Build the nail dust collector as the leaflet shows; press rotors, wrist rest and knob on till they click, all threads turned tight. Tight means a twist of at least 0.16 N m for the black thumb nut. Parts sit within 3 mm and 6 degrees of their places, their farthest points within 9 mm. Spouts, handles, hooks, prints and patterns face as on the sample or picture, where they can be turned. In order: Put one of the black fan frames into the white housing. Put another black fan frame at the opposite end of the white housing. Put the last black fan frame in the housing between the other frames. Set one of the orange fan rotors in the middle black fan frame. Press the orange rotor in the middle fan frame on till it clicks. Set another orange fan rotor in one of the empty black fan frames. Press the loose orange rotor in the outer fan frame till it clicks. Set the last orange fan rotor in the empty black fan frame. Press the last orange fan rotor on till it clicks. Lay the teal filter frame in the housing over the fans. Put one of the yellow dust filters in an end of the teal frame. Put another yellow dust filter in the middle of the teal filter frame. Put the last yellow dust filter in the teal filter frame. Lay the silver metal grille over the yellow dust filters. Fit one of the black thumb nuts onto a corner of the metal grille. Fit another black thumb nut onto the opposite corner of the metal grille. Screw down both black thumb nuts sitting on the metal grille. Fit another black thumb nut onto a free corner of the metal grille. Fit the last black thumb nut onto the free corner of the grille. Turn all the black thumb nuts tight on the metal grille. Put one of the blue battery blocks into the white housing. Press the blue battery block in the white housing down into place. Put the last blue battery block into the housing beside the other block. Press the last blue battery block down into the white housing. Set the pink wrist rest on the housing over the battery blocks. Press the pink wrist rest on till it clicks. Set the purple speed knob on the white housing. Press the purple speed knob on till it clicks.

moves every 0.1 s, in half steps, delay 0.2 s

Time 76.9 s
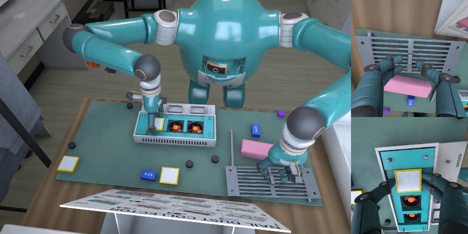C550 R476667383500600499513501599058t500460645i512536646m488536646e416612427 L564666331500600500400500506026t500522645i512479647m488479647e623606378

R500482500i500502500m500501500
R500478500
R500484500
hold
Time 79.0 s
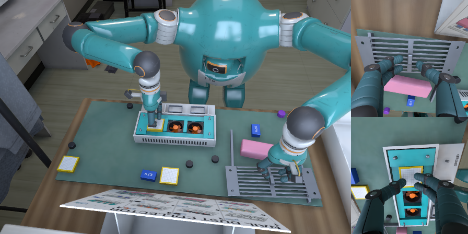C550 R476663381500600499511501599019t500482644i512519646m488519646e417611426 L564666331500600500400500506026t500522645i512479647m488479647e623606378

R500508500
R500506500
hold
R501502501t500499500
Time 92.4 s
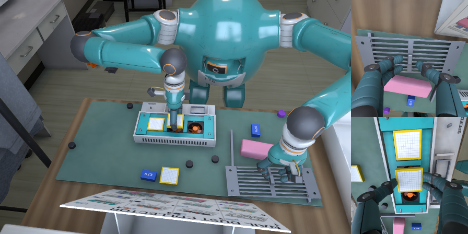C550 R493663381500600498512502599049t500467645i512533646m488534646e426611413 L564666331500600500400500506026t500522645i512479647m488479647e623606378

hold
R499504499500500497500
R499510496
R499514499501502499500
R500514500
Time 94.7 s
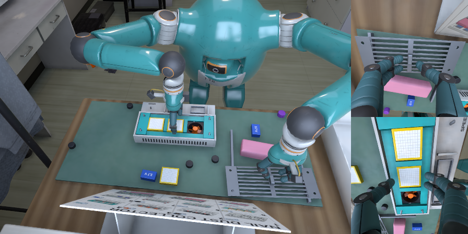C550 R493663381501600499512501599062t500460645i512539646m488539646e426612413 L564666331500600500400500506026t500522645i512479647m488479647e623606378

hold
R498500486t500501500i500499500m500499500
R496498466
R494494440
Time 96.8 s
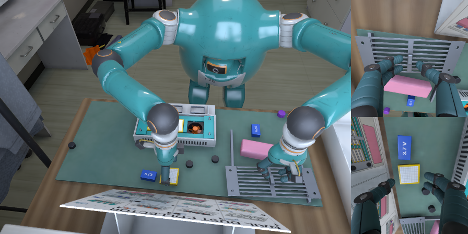C550 R488669337500600499514501599061t500460645i512539646m488538646e444618397 L564666331500600500400500506026t500522645i512479647m488479647e623606378

R500522500
R500522500
R500520500
R500518500
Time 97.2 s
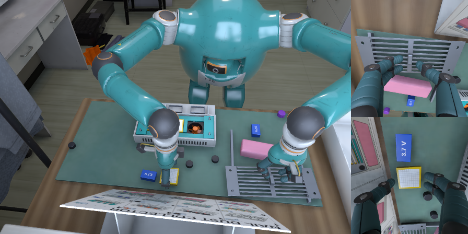C550 R487673337500600499514501599061t500460645i512539646m488538646e444620397 L564666331500600500400500506026t500522645i512479647m488479647e623606378

hold
hold
R500500500
hold
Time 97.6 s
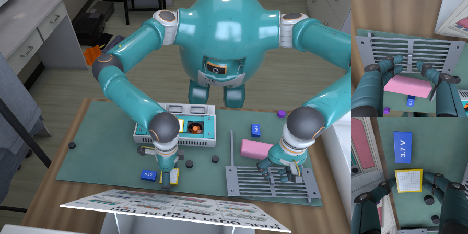C550 R487676337500600499514501599061t500461645i512538646m488538646e444621397 L564666331500600500400500506026t500522645i512479647m488479647e623606378

Rt500504500i500496500m500496500
Rt500505500i500495500m500495500
Rt500505500i500495500
Rt500505500i500495500m500495500
Rt500500501i500500501m500495500
Rt500503500i500498500m500498500
Rt500511498i500493499m500494499
Rt500518495i500487497m500489498
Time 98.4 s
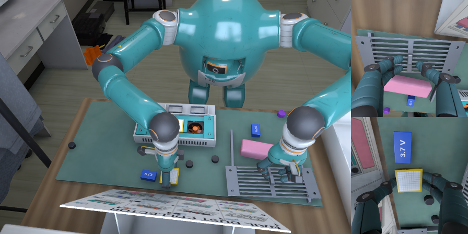C550 R487676337500600499514501599052t500464646i512534647m488534647e444621397 L564666331500600500400500506026t500522645i512479647m488479647e623606378

Rt500520495i500485497m500486497
Rt500520495i500484497m500484497
Rt500519495
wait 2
R501486501
R505472509
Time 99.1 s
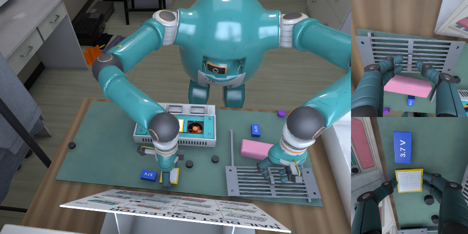C550 R487676337500600499514501599049t500467645i512534647m488534647e444621397 L564666331500600500400500506026t500522645i512479647m488479647e623606378

R516456529
R526450549
R535454568499498499500
R542464581500498500500e479474516
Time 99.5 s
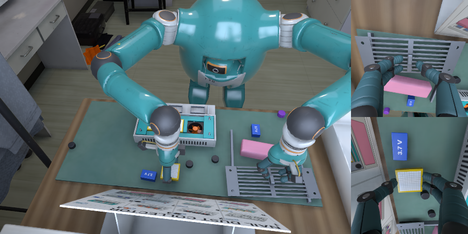C550 R490669341500600499514501599049t500467645i512533647m488533647e442617399 L564666331500600500400500506026t500522645i512479647m488479647e623606378

R543470585500498500500e488474514
R546472586500498500500e491478511
R546478586e495484507
R546480586e504482502
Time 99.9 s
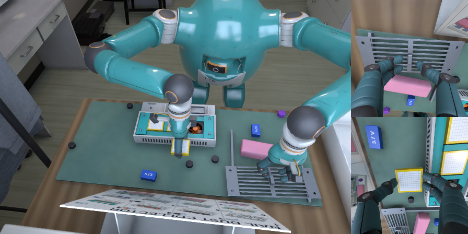C550 R499661359500600498513502599049t500467645i512533647m488533647e438612402 L564666331500600500400500506026t500522645i512479647m488479647e623606378

R538498574503498500500
R530516557501498499500
R517528530
R507526510
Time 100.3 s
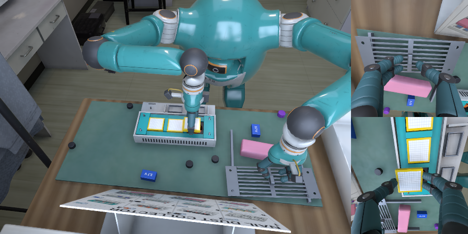C550 R508659376500600498512502599049t500467645i512533647m488533647e439610402 L564666331500600500400500506026t500522645i512479647m488479647e623606378

R501516501
hold
R500500500
hold
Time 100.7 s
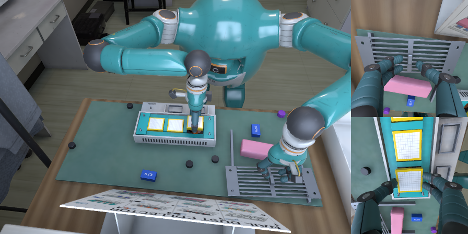C550 R510663379501600498512501599049t500467645i512533647m488533647e439612402 L564666331500600500400500506026t500522645i512479647m488479647e623606378

hold
R500504500
R501510499503500500500
R501514499
R500516500
R500516500
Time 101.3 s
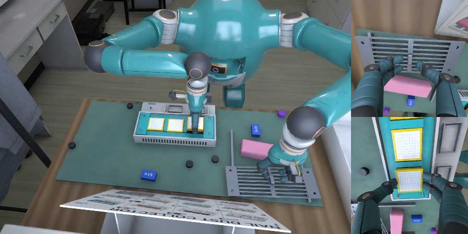C550 R510665379501600500512500599049t500467645i512533647m488533647e439613401 L564666331500600500400500506026t500522645i512479647m488479647e623606378

R500514500
R500508500
hold
hold
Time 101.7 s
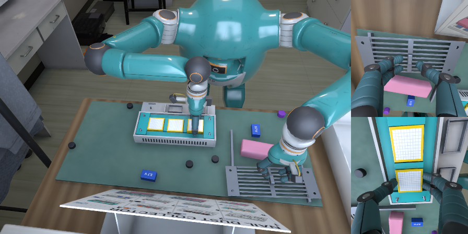C550 R510667379501600500512500599049t500467645i512533647m488533647e439614401 L564666331500600500400500506026t500522645i512479647m488479647e623606378

R500502500t500510498i500492499m500492499
Rt500499500i500499500m500499500
R500500500t500499500i500502500m500502500
Rt500498500i500503500m500503500
Rt500498500i500504500m500504500
R500498500t500495500i500505500m500505500
R500492500t500496500i500505500m500505500
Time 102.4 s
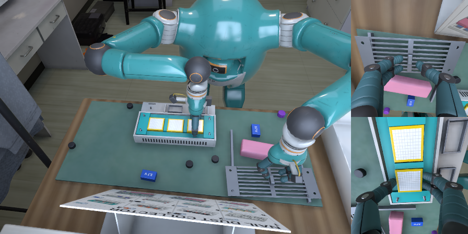C550 R510667379501600500512500599054t500464645i512535647m488535647e439614401 L564666331500600500400500506026t500522645i512479647m488479647e623606378

R500488500i500502500m500502500
R500482500
R500478500
R500484500
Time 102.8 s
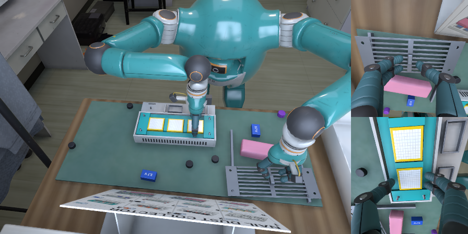C550 R510666379501600500512500599062t500460645i512540647m488540647e439613401 L564666331500600500400500506026t500522645i512479647m488479647e623606378

hold
hold
hold
R487496506 L499506499t500495500i500505500m500505500
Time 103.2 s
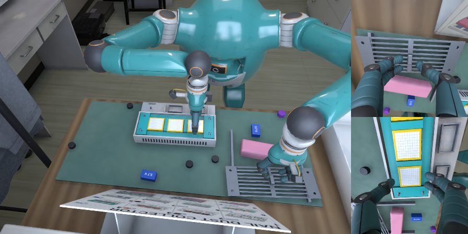C550 R510663379501600500512500599062t500460645i512540647m488540647e439612401 L564666331500600500400500506026t500522645i512479647m488479647e623606378

R471492513 L499512499
R448486520 L497520500i500505500m500505500
R431482528 L499526501t500495500i500505500m500505500
R418480535e435482571 L499522501i500505500m500505500
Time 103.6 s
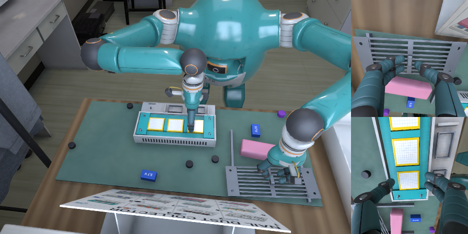C550 R504661381501600499512500599062t500460645i512539647m488539647e434611406 L564668331500600500400500506017t500518645i512483647m488483647e622607377

R411476536 L500514500t500495500i500505500m500505500
R409474537 Lt500495500i500505500m500505500
R411476538 L500504500t500501500i500502500m500506500
R412476537 Lt500494498i500505498m500505498
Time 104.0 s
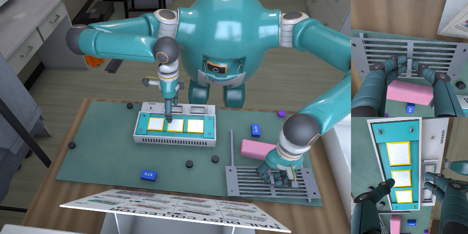C550 R485656389501600499512501599062t500460645i512539647m488539647e419608424 L564672331500600500400500506008t500513646i512488647m488488647e622608377

R411478536 Lt500483491i500514493m500513493
R409476537 Lt500472484i500521489m500520489
R411476538 Lt500471482i500522488m500522488
R412476537 Li500522489
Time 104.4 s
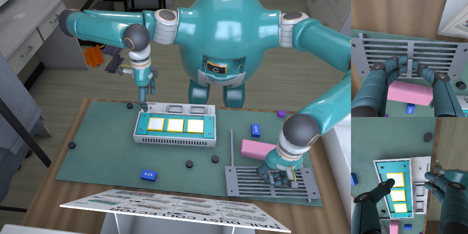C550 R465651398501600499512501599062t500460645i512539647m488539647e409605447 L564672331500600500400500506005t500512645i512490646m488490646e622609377

R412476537
R411480536
R413486536e505498582
R425502531
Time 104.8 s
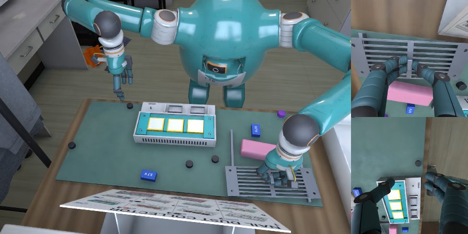C550 R445646406501600499512501599062t500460645i512539647m488539647e408602470 L564672331500600500400500506005t500512644i512490646m488490646e622609377

R442520523
R468528513
R488526505
R499514501
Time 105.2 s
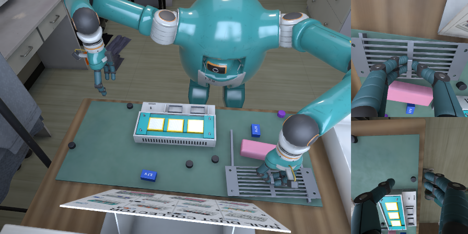C550 R432649411501600499512501599062t500460645i512539647m488539647e409602482 L564672331500600500400500506005t500512644i512490646m488490646e622609377

hold
R500502500
hold
L499498501
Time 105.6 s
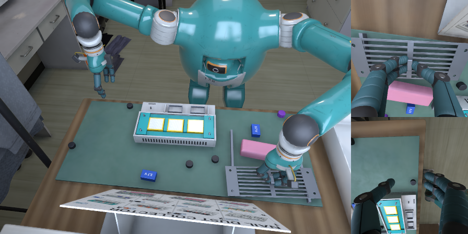C550 R432651411500600499512501599062t500460645i512539647m488539647e409602482 L564672331500600500400500506005t500512644i512490646m488490646e622609377

L494486505
L485472511
L463464525
L441462543
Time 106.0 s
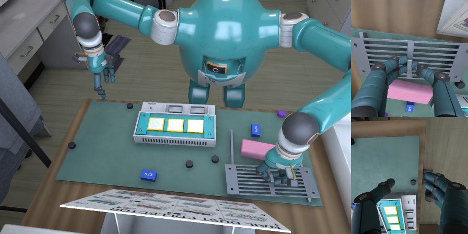C550 R432651411500600499512501599062t500460645i512539647m488539647e409602482 L562669332500600500400500506005t500511644i512490646m488490646e622607377

R500500500 L427468553500502500500e465474500
L421476559e459476500
L418480561500502500500e452482498
L417482560e445482499
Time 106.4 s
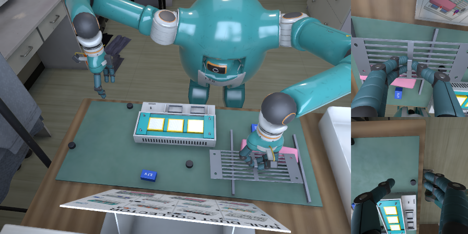C550 R432651411500600499512501599062t500460645i512539647m488539647e409602482 L547662343500600500400500507005t500511644i512490646m488490646e614602377

R500500500 L417482560
L417482560500502500500
L415480561
L417482560501502501500
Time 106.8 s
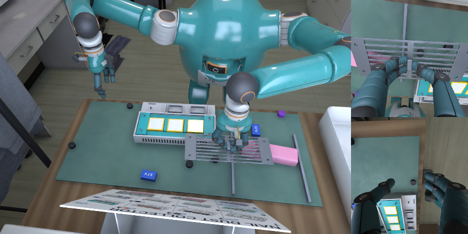C550 R432651411500600499512501599062t500460645i512539647m488539647e409602482 L529658356500600499400500508005t500511644i512490646m488490646e601599377

L417482560
L418482561
L418484561499502501500
L419490560e424488526
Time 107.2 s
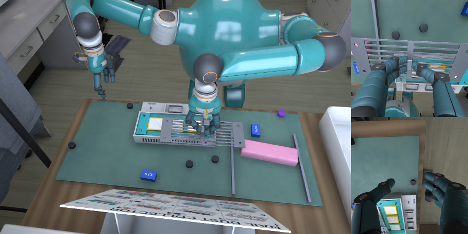C550 R432651411500600499512501599062t500460645i512539647m488539647e409602482 L511655370500600500400500509005t500511644i512490646m488490646e585596379

L428506552e432498524
L444522540500502500500e447508519
L469530523
L490526507
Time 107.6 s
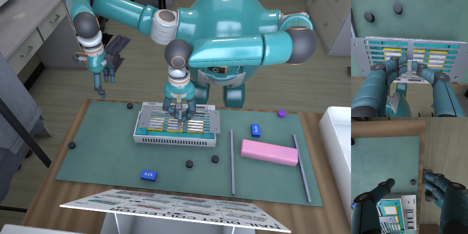C550 R432651411500600499512501599062t500460645i512539647m488539647e409602482 L495656381500600500401500511005t500511644i512490646m488490646e570596384

L500516500
hold
hold
hold
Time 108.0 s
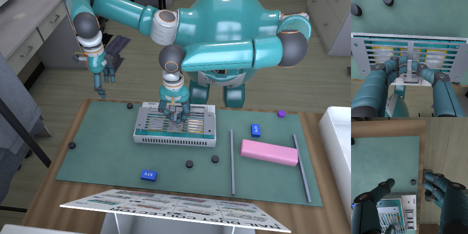C550 R432651411500600499512501599062t500460645i512539647m488539647e409602482 L494660382500600500401500511005t500511644i512490646m488490646e568598384

L500502500
L500504497499498499500
L500508497
L500512500
L501516501
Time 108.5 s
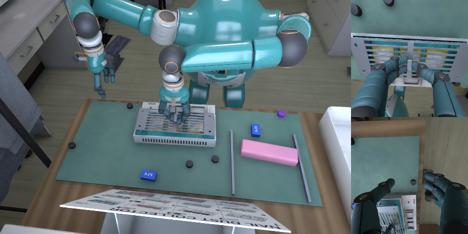C550 R432651411500600499512501599062t500460645i512539647m488539647e409602482 L494661382500600499401501510005t500511644i512490646m488490646e568598384

L500518500
L500516500
L500512500t500473484m500522488
L500506500
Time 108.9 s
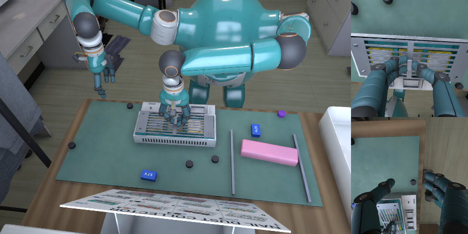C550 R432651411500600499512501599062t500460645i512539647m488539647e409602482 L494664382501600499400501510005t500511644i512490646m488490646e568600384

hold
hold
R508506500500494500500t500508500i500492500m500492500 L500502500t500486493i500512495m500512495
R520514501500486500500t500512500i500488500m500488500 L500504500t500501500i500501500m500501500
R531524501500470500500t500508500i500492500m500492500 Lt500501500i500499500m500499500
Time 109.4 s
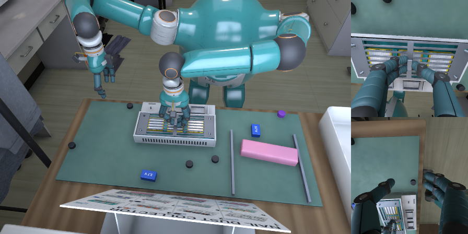C550 R432651411500600499511501599062t500460645i512539647m488539647e409602482 L494665382501600499401501510005t500511644i512490646m488490646e568600384

R538530500500452500500t500508498i500494499m500494499 Lt500502500i500497500m500497500
R544536501500442500500t500503500i500497500m500497500 Lt500503500i500496500m500496500
R547538501500440500500t500508499i500494499m500494499 L500502500
R542536502499444499500t500518495i500485497m500485497 L500500500i500497500m500497500
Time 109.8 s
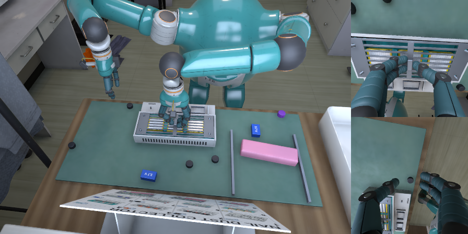C550 R439656412500600499483501599041t500471645i512529646m488529646e409602479 L494665382500600499401501510010t500514644i512487646m488488646e568601383

R532534503499454499500t500503500i500497500m500497500 L500496500t500502500m500497500
R521530502501474499500t500494502i500503501m500503501 L502484496500498500500
R508524500500490500500 L503472489500492500500i500498500m500498500
R503514500 L505470479500470500500t500501501m500498501
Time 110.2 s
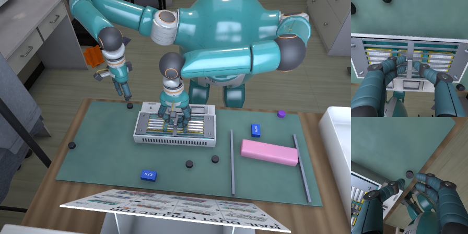C550 R448664412500600499448501585023t500481643i512521645m488521645e408603475 L494665382501600499400501510015t500517644i512485646m488485646e568600384

L510474469500448500500t500501501
L513482464501436501500t500501501
L513488461501430501500
L512492462500428500500
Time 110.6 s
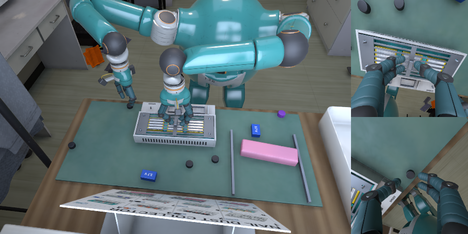C550 R449667412500600499446501584036t500473646i512526646m488526646e408603475 L495659376501600499402500482018t500518645i512483646m488482647e570597384

L513496461497430500500
L512498459499430501500
L512500459501428501500e501492501
Re497506497 L513502461500430500500
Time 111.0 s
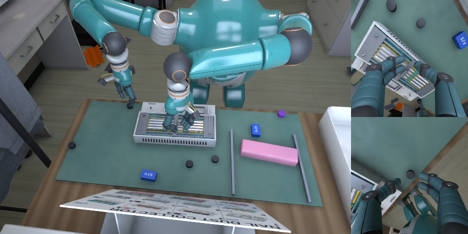C550 R449667412500600499446501584036t500473646i512526646m488526646e408603475 L498657368500600499425500434019t500519645i512483646m488482647e571596384

L513502461500430500500
L512504459500430500500
L512506459500430500500
L512510462500430500500
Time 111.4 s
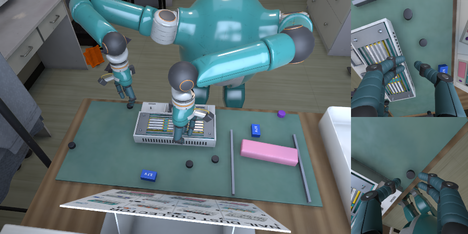C550 R449667412500600499446501584036t500473646i512526646m488526646e408603475 L501658359500600500470500404019t500519645i512483646m488482647e571596384

L511516465499432501500
L511524468499440501500
L508532471500450500500
L505534482500472500500
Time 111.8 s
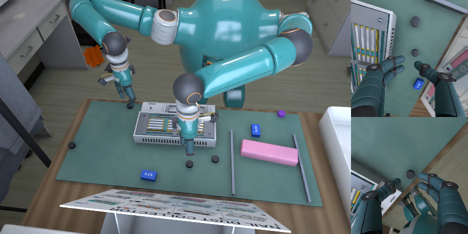C550 R449667412500600499446501584036t500473646i512526646m488526646e408603475 L503660351500600500522500402019t500519645i512483646m488482647e571598383

L502530493
L500518500
hold
hold
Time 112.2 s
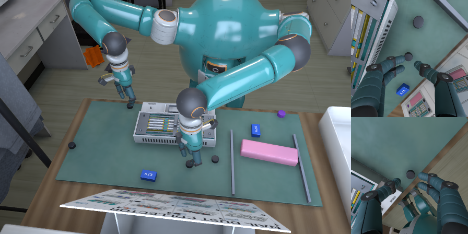C550 R449667412500600499446501584036t500473646i512526646m488526646e408603475 L505667347500600500539500408019t500519645i512483646m488482647e571601382

L500498500
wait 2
L500508500t500507500i500493501m500494500
L499520501
L499532501
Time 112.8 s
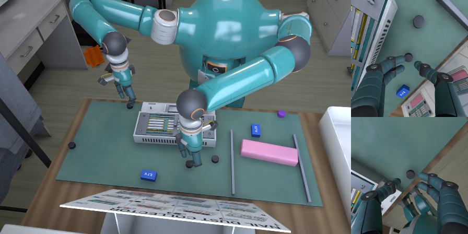C550 R449667412500600499446501584036t500473646i512526646m488526646e408603475 L504667348500600500539500408019t500519645i512483646m488482647e571601382

L497536500t500502500
L500530500i500499500
L500520500
L501510499
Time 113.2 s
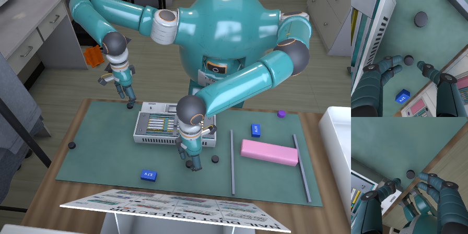C550 R449667412500600499446501584036t500473646i512526646m488526646e408603475 L504674348500600500538500408032t500525646i512476647m488477647e570605381

hold
hold
L500500500t500496500i500505500m500505500
Lt500495500i500506500
Lt500495500i500506500m500505500
